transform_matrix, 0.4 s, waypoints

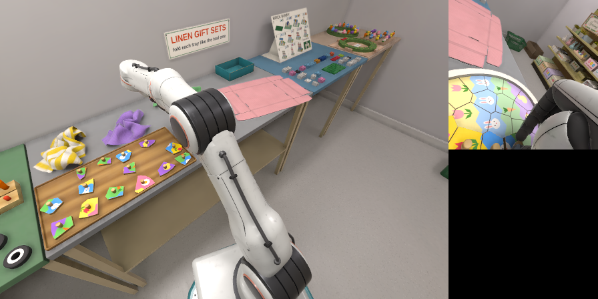R 640 76 47, -2 -6 -100, -36 -93 6, 0, tips 21 53 176, 23 81 178, 9 63 89, -14 60 80, -31 60 72. Base. Camera 17 132 583, 64 -21 -74, -31 -95 0
matrix: 0.932 -0.361 -0.016 0.640 -0.361 -0.930 -0.060 0.076 0.007 0.061 -0.998 0.047; gripper: 0.000; thumb: 0.021 0.053 0.176; index: 0.023 0.081 0.178; middle: 0.009 0.063 0.089; ring: -0.014 0.060 0.080; little: -0.031 0.060 0.072
base: 0.000 0.000 0.000

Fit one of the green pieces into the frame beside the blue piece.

matrix: 0.933 -0.361 -0.015 0.640 -0.361 -0.931 -0.059 0.079 0.007 0.061 -0.998 0.043; thumb: 0.022 0.061 0.173; index: 0.024 0.072 0.175; little: -0.030 0.059 0.073
base: 0.000 0.000 -0.001
